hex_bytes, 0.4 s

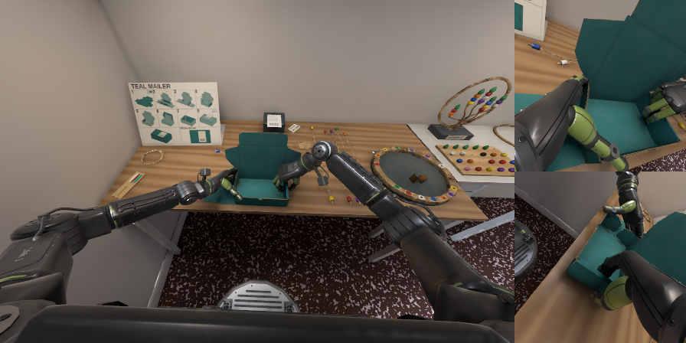R 120 583 398, 4 100 1, -100 4 3, 21, tips 15 31 124, 23 68 124, 6 67 123, -10 43 56, -22 41 52. L -57 572 410, 87 49 -2, 3 -10 -99, 96, tips 25 35 108, 20 -127 109, 4 -126 112, -12 -127 109, -28 -117 93. Base. Head 2 50. Camera 1418, 0 77 64, 100 0 0

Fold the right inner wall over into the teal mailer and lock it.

7FB7EF809800800800BDB80980B80D8007ED80C8007F38107FC7F28628047F28218028067FE800800800000800800800800800800800800800800800800800800800800800800800800
